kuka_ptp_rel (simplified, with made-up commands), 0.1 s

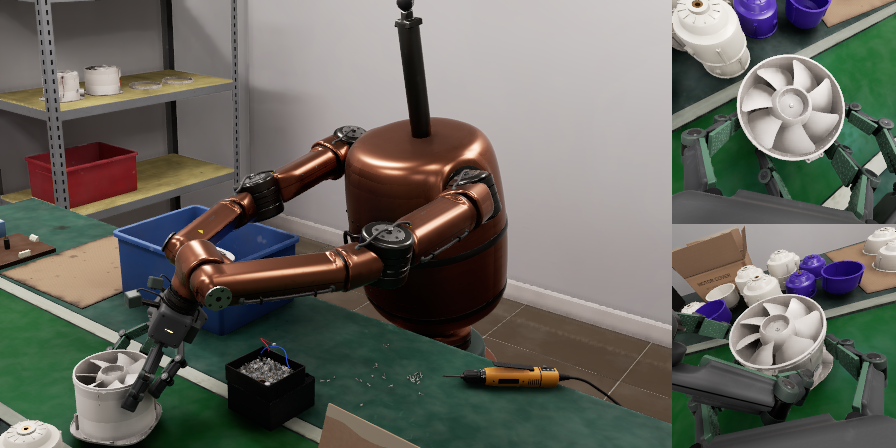R joints 98 4 -57 27 -137 39 34, 929 205 82, 78 28 -56, 34 -94 0, 126. L joints 91 44 -60 34 -90 65 -22, 929 232 85, 43 -22 -88, -47 -88 0, 126. Torso joints 194. Camera 1334 1463 857, -53 -78 -34, -83 56 3

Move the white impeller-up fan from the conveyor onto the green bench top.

R: PTP_REL {A1 0.16, A2 0.32, A3 -0.06, A4 0.61, A5 0.06, A6 0.45, A7 0.21}
R: GRIP(116.6)
L: PTP_REL {A1 0.16, A2 0.17, A3 -0.01, A4 0.25, A5 -0.02, A6 0.18, A7 0.19}
L: GRIP(116.6)
